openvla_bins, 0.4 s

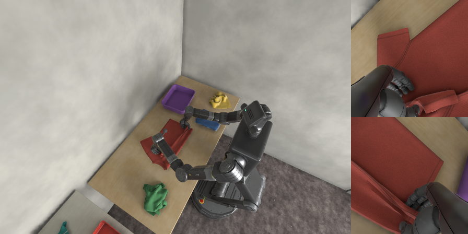R 101 99 1617, 41 72 56, -76 -7 65, 30, tips 15 24 124, 21 69 125, 4 69 125, -12 70 122, -28 72 110. L -116 277 1484, 41 72 56, 76 7 -65, 30, tips 15 -24 124, 21 -69 126, 4 -70 125, -13 -70 122, -28 -72 109. Base. Camera 1383, 0 -60 -80

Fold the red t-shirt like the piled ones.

110 120 135 153 95 152 80 128 128 128 128 128 128 128 128 128 128 128 128 128 128 128 110 119 135 153 95 153 81 128 128 128 128 128 128 128 128 128 128 128 128 128 128 128 128 128 128
